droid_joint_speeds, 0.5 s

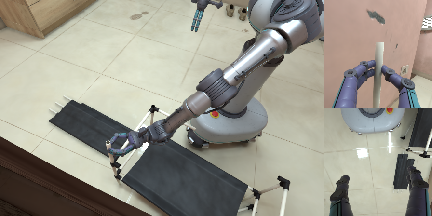R joints 134 -4 49 104 -43 -49 -18, 275 14 645, 0 0 -100, 0 100 0, 83, tips 0 -50 96, 8 49 97, -8 49 97. L joints 44 44 60 29 -22 71 83, 357 551 518, 63 74 23, 75 -65 6, 6, tips 0 9 96, 8 -8 97, -8 -8 96. Torso joints 13. Camera 187 702 1001, 15 -57 -81, -93 -36 8

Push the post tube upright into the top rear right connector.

[0.01, 0.01, 0.00, 0.01, 0.00, 0.01, 0.00, 0.00, 0.000, 0.000, 0.000, 0.000, 0.000, 0.000, 0.000, 0.000, 0.000, 0.11, 0.16, -0.02, 0.36, -0.03, 0.17, -0.10, 0.90, 0.000, 0.055, 0.039, 0.000, -0.048, 0.028, 0.000, -0.046, 0.028, 0.000]
